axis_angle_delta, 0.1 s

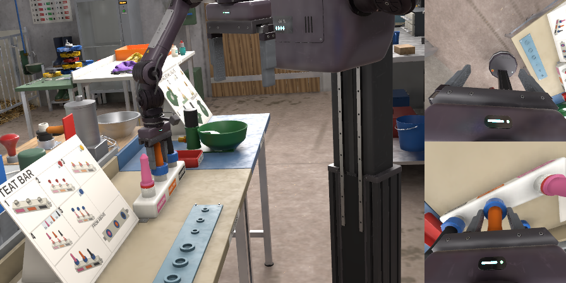R 199 -543 108, 0 0 -100, 94 34 0, 52. L 467 181 482, 0 0 -100, 0 -100 0, 110. Base. Camera 1076 862 639, -59 -76 -28, -77 63 -9

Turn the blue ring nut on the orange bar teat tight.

right position: 0.0 -0.1 0.0; rotation: -0.01 0.00 -1.00 26.5; gripper: 4.4
left position: 0.0 0.0 0.0; rotation: -0.75 0.55 -0.38 0.1
base: 0.0 0.0 0.0
